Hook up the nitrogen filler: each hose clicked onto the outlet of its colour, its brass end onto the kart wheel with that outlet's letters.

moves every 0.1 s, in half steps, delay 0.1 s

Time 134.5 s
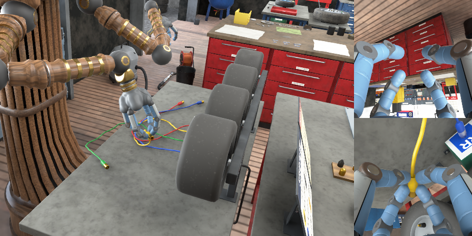C528 R487658520545588486585453476019t500481674i519500674m500520675r480499675e379591461 L501645794544577545410539522047t500534679i533500678m500467679r467500678e491633671

R529478597494478489500t500503498i493499496m497489494r512503493e575498522
R536484596492478490500t500504498e583498525
R540490596491478494500e594494533
R542492595490478498500i492498496r511504494e600492542
R544494593490478500500e603488551
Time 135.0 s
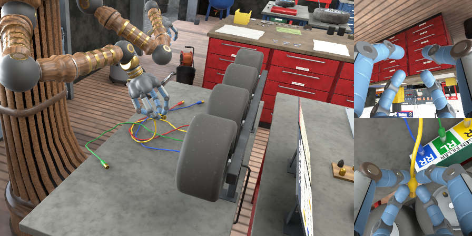C528 R498654546554583490584445498020t500480675i519500674m500520675r480499675e404589469 L501645794544577545410539522047t500534679i533500678m500467679r467500678e491633671

R546496594491478505500e602484557
R548496594491480506500e600486565
R547496592490480508500t500505497i491499495m496488493r513504493e598484574
R547496592492480513500e594478578
R547494592491482515500i492499496m496490495r511504494e590480585
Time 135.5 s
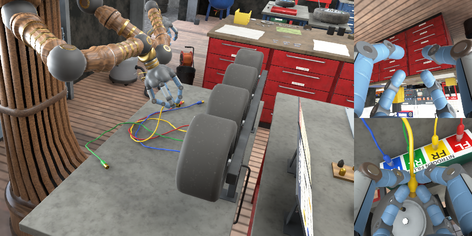C528 R511653572551586492585452520020t500480675i519500675m500520675r480499675e431584488 L501645794544577545410539522047t500534679i533500678m500467679r467500678e491633671

R549494592491482515500t500506497i490499495m496487493r514504492e584480588 L498496500
R551496590493482517500t500504498i492498496m496489494r511504493e577484593
R556496587495482519500t500505497i491498495m496488493r513504492e572492600
R561494580495484519500t500507496i488499493m496486491r515504491e565494603
R563500568495486519500t500509495i486499492m495483490r518504490e554498597
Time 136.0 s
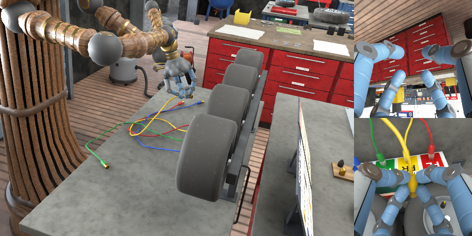C528 R526653597536593492588469537020t500481674i519500675m501520675r480499675e452579514 L501645795544577545410539522047t500534679i533500678m500467679r467500678e491633671

R565500554497488518500i485499491m495482489r519504489e546502596
R563500534498492514500t500509495e533504577 Le499498496
R554502514499496508500r519504488e524506561
R543504498499498504500e513512539
R532498491e506506521
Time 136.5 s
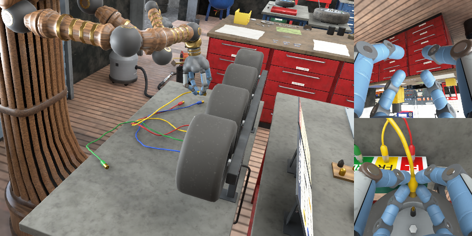C528 R543654608522597492588484545019t500481674i519500674m501520675r480499675e461580534 L501645795544577545410539522047t500534679i533500678m500467679r467500678e491633671

R514502492e503502509
Rt500507496i489498493m494485491r516504490 Le501502496
Rt500504498i493498496m494489494r511504493
Rt500505497i492498495m494488493r513504492
R496502497500500498500t500504498i493498496m494489494r512504493
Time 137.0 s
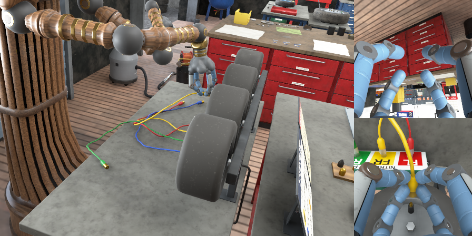C528 R546654607523597492588484545020t500481674i519500674m500520675r480499675e461579534 L501645795544577545410539522047t500534679i533500678m500467679r467500678e491632671

hold
hold
hold
R510496492502502502500
R525496486504502503500
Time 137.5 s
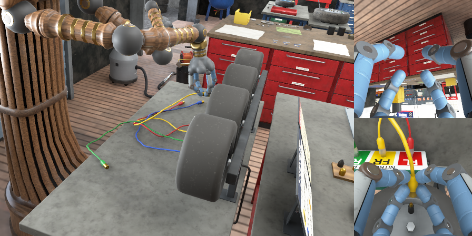C528 R547654607523597492587483545020t500480675i519500674m500520675r480499675e461579534 L501645795544577545410539522047t500534679i533500678m500467679r467500678e491632671

R529496485504502503500i493499497m493490494
R525496486t500506497i492499496m493488493r513504493
R518496489t500505497i493499496m493490494r512504493
R512496492
R509496495
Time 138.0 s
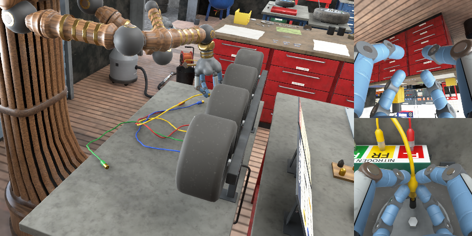C528 R554654603521598493588484544020t500481675i519500675m500520675r480499675e462580537 L501645795544577545410539522047t500534679i533500678m500467679r467500678e491632671

R507498495m493489494
R503498496t500505497i492498496m493488493r513504492
hold
Rt500508496i489499494m493486492r515505491
Rt500509495i487499492m493484490r518505489
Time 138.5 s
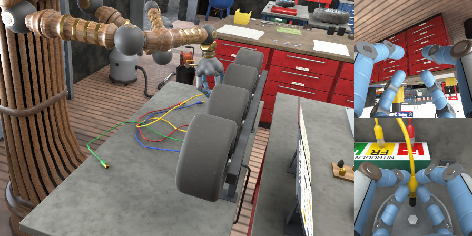C528 R555654603521598493588484544020t500480674i519500675m500519675r480498675e462580538 L501645795544577545410539522047t500534679i533500678m500467679r467500678e491632671

R501498496t500512493i483499490m493481487r521505486
R503498496t500518488i474499482m493471479r531505478
R507498495t500519487i473499482m493470478r532505477
R512498492
R514498492i474498482
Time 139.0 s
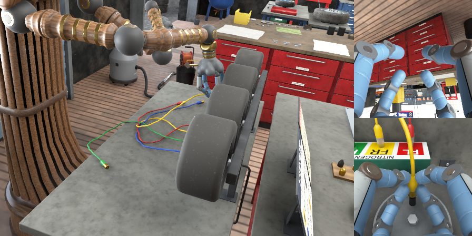C528 R556654603521598494588484544018t500481674i519500674m501519675r480498675e462580538 L501645795544577545410539522047t500534679i533500678m500467679r467500678e491632671

R514498490
R516498489r532507477
R516498489t500519489i471501480m499471479r531503478
hold
hold
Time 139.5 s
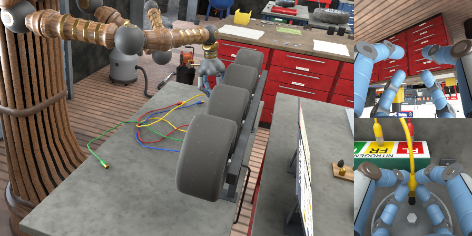C528 R557654603520598494588485544018t500480675i519498674m501517674r481496675e463581540 L500645795544577545410539522047t500534679i533500678m500467679r467500678e491633671

hold
hold
R514498488t500524484i467502475m498468475r534504474
R519498487i466502474m498467474r535504472
Rt500524483m498467473
